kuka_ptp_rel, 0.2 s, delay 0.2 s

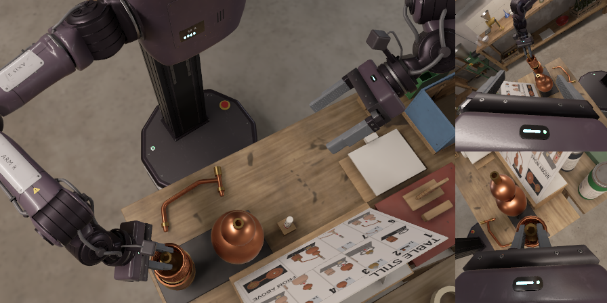R joints 115 80 -110 98 -66 24 60, 522 -355 1063, 32 45 -84, 81 -58 0, 23. L joints 113 33 -81 73 -66 56 27, 537 1 1330, -13 -84 -53, -78 42 -47, 110. Torso joints 760. Base. Camera 721 -323 2022, -32 21 -93, 56 83 -1

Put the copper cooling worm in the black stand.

R: PTP_REL {A1 -0.04, A2 -0.04, A3 -0.02, A4 -0.11, A5 0.02, A6 0.05, A7 -0.06}
R: GRIP(0.1)
L: PTP_REL {A1 0.02, A2 -0.10, A3 -0.06, A4 -0.11, A5 0.01, A6 0.01, A7 -0.01}
